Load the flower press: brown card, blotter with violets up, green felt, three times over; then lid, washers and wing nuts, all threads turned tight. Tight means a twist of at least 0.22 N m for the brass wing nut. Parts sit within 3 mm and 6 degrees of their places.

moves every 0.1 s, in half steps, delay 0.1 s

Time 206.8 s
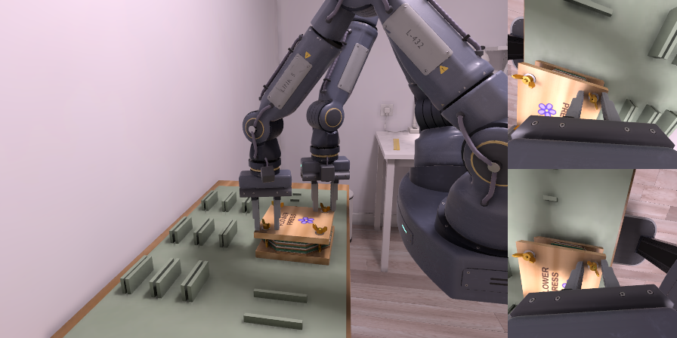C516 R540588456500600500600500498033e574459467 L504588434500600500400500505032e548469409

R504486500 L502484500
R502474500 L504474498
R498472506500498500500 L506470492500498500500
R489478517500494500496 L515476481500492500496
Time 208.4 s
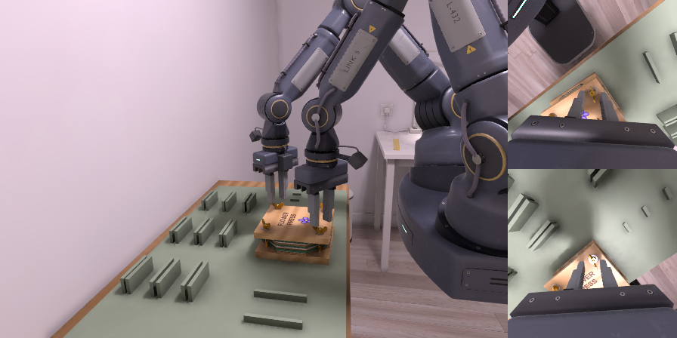C516 R512582463500600499578500562029e563467480 L533582426500600500418500443028e571457408

hold
hold
hold
R502498498
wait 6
R500506500 L502506500500502500500
R500514502 L500516500500504500500
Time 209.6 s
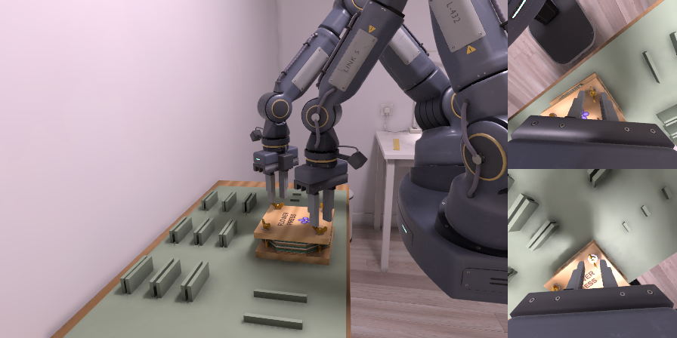C516 R512583463500600499578500562029e563467480 L533583426500600501417500444028e571457409

R502522502 L498524500500506500500
R502526502 L498526500500508500500
R502518500 L500518500
R502506500500500502472 L502506500500502500472
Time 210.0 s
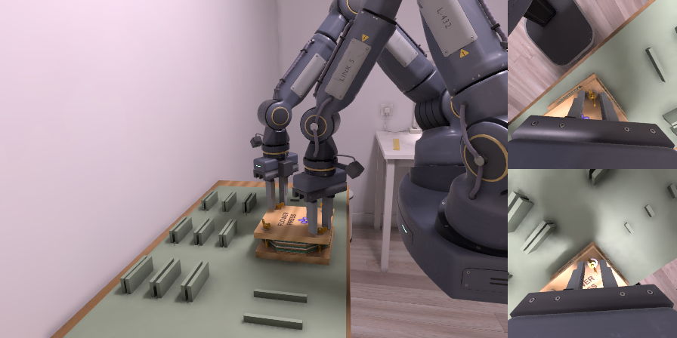C516 R512587464500600499578500562029e561470480 L532588426500600500415500448028e566460411

R502500500
hold
hold
hold
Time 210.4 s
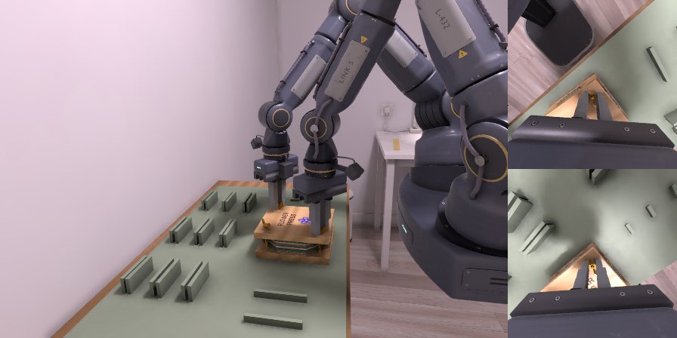C516 R512588464500600500578500562013e561470480 L532588426500600500415500448013e566460411

hold
R502498498500504500500 L502500500500502500500
R502498498500516500500 L502500500500514500500
R502498498500530500500 L502500500500532500500
R502498498500556500500 L502500498500558500500
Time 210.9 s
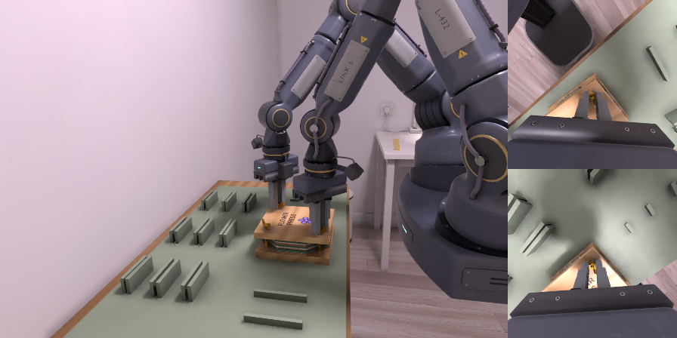C516 R512588464500600500581500559013e561470479 L532588427500600500413500450013e566460411

R500498498500576500500 L502500500500574500500
R500498498500584500500e502496460 L502500500500572500500e481500481
R500498498500578500500 L502500500500556500500
R500498498500558500500 L502500500500534500500
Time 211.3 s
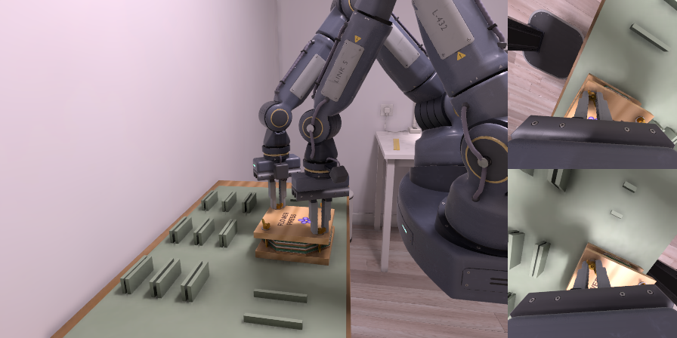C516 R512588464500600500598500518013e561469474 L532588426500600500400500490013e563459407

R500498498500534500500 L502500500500516500500
R500498498500518502500
hold
hold
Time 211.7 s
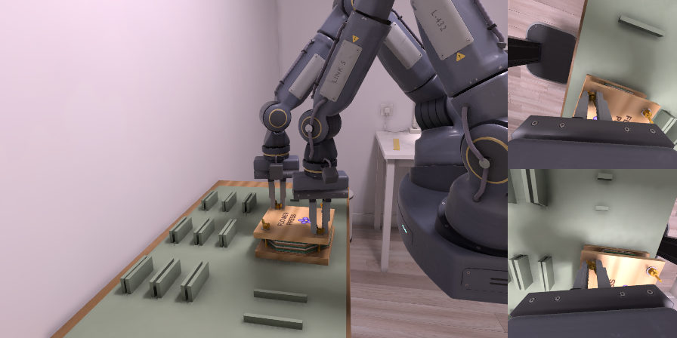C516 R512588464500600500600500491014e561469471 L532588426500600500400500504013e562459405

R500498498500518500500 L504500502500518500500
R500498498500534500500 L504500502500532500500
R500498498500554500500 L504500502500550500500
R500498498500566500500 L504500502500558498500
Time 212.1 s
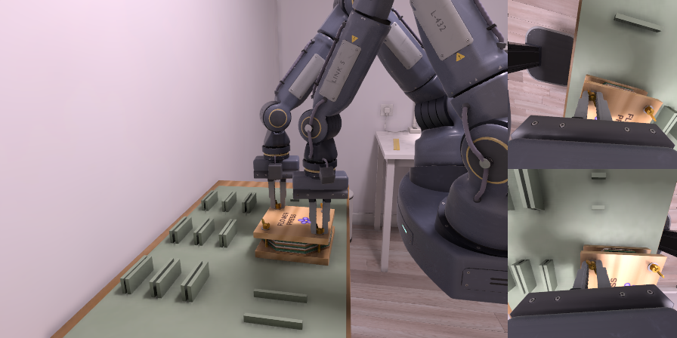C516 R512588464500600500597500477014e562468468 L532588426500600500401500517013e560459404

R500498498500556500500 L504500502500546498500
R498498498500536502500 L504500502500528500500
R498498498500518502500
hold
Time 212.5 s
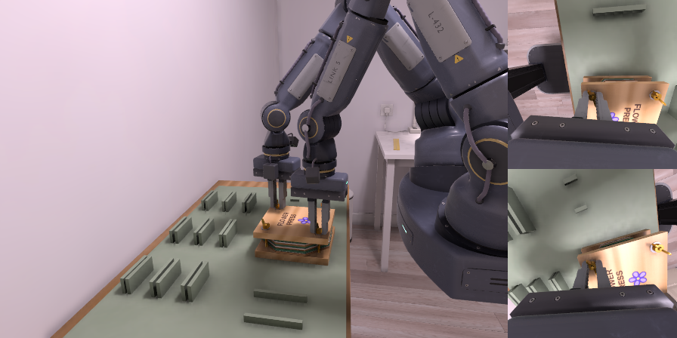C516 R512588464500600500587500450014e562468466 L532588426500600500408500540013e558459402

hold
R498498498500506500518 L506500502502506500519
hold
hold
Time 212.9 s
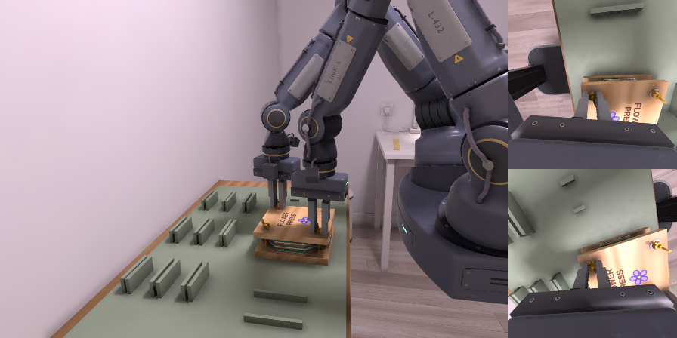C516 R512588464501600500586499448014e562468466 L532588426500600500409500541014e558459402

R500498498500504502500
hold
hold
R502496500 L500496500
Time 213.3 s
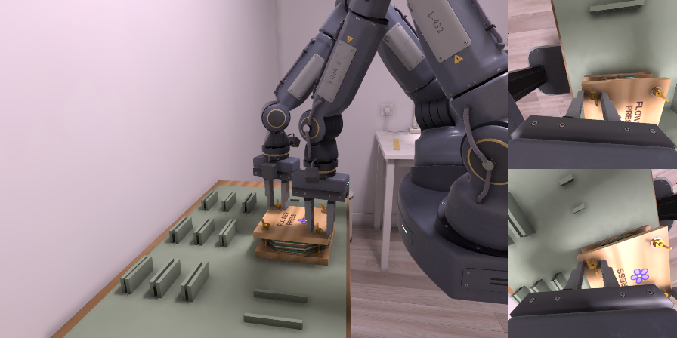C516 R512588463500600500585500447032e562468465 L532588426500600500410500543033e558459402

R502486500 L500484500
R502472500500500500528 L502472498500500500528
R502460502 L502462496
R504454506500502500500 L502454494500504500500e527480472
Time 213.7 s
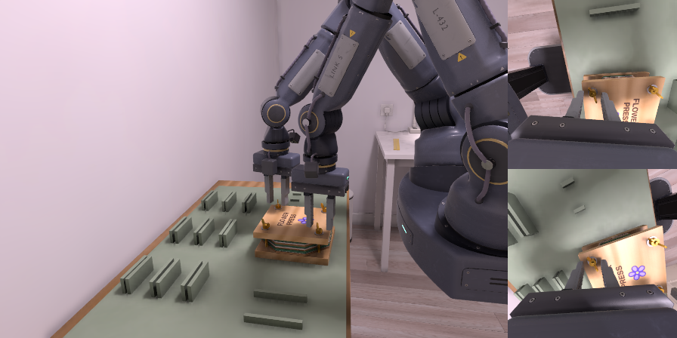C516 R512584463500600500584500446032e563467466 L532584426500600501410500543033e560458399

R511442519500510500500 L501440480500514500500
R520430535500518500500e547464513 L502430462498524500500
R531422556500524500500e559462523 L502424434498536500500
R538424574500530500500 L501424414500542500500
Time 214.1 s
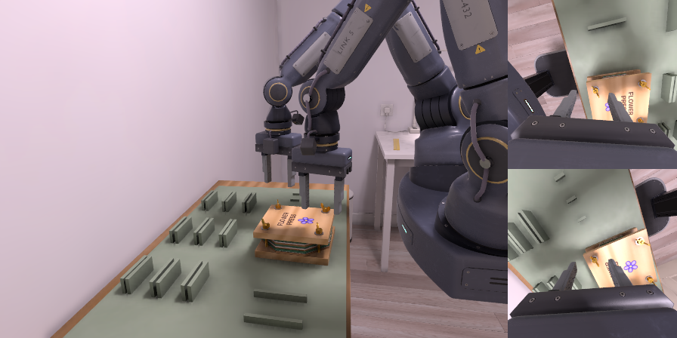C516 R514571469500600500579500439060e571461468 L532571421500600500416500554061e566452389

R538438576500528500500 L501438414500538500500
R534454566500522500500 L500456428500530500500
R520476539 L502478458498516500500
R509490520502504498500 L501490480498506500500
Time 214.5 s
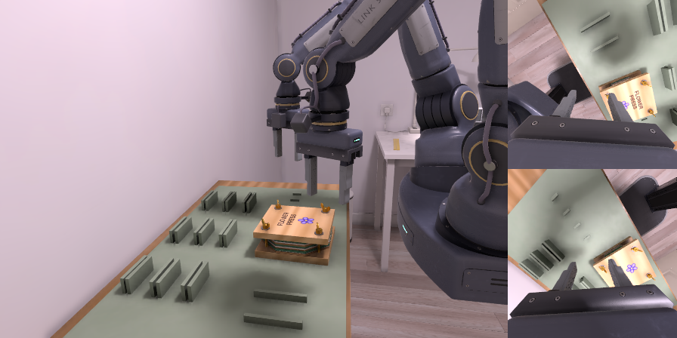C516 R521559483499600499567500426060e583454475 L532560404500600501432500573061e575449366

hold
hold
L502498500500500500500
hold
